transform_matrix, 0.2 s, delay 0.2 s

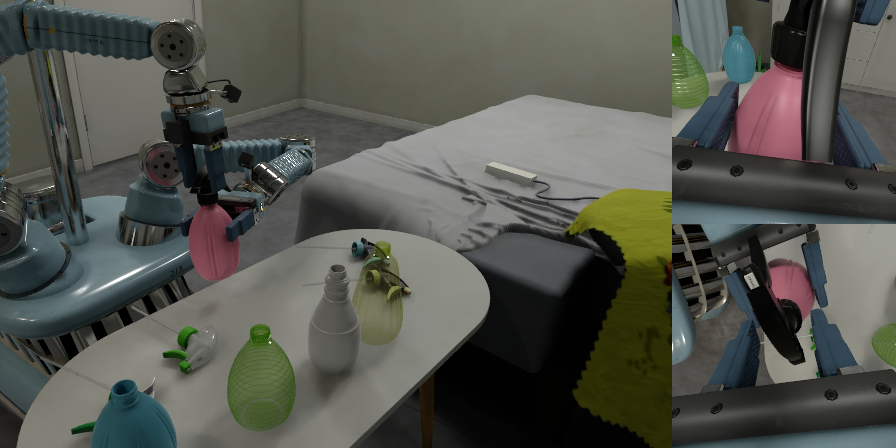R 449 -16 228, 10 4 -99, 99 10 10, 50. L 460 -23 141, 25 -97 -2, -96 -24 -10, 81. Camera 1084 -585 571, -48 75 -45, 83 56 4
right matrix: -0.104 0.990 0.097 0.449 0.994 0.101 0.044 -0.016 0.033 0.101 -0.994 0.228; gripper: 0.050
left matrix: -0.096 -0.964 0.248 0.460 -0.042 -0.245 -0.969 -0.023 0.994 -0.104 -0.017 0.141; gripper: 0.081

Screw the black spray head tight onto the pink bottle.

right matrix: -0.104 0.990 0.098 0.443 0.994 0.100 0.044 -0.019 0.034 0.102 -0.994 0.289; gripper: 0.060
left matrix: -0.096 -0.962 0.256 0.463 -0.042 -0.253 -0.967 -0.020 0.995 -0.103 -0.016 0.143; gripper: 0.076
